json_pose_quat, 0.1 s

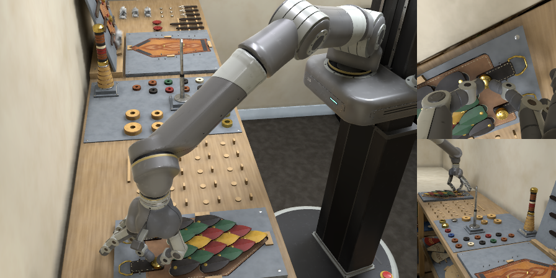R 722 284 46, 3 -3 -100, 76 -65 4, 6, tips 0 -15 172, 30 111 167, 0 14 176, -30 111 168. Base. Camera 864 953 861, -30 -75 -59, -93 36 2
{"arm": {"position": [0.722, 0.284, 0.046], "rotation": [0.020, 0.908, 0.418, 0.009], "gripper": 0.006, "thumb": [0.000, -0.015, 0.172], "index": [0.030, 0.111, 0.167], "middle": [0.000, 0.014, 0.176], "ring": [-0.030, 0.111, 0.168]}, "base": [0.000, 0.000, 0.000]}

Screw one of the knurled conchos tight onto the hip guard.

{"arm": {"position": [0.721, 0.285, 0.048], "rotation": [0.019, 0.911, 0.413, 0.008], "gripper": 0.033, "thumb": [0.000, -0.030, 0.177], "index": [0.030, 0.124, 0.157], "middle": [0.000, 0.028, 0.179], "ring": [-0.030, 0.125, 0.157]}}
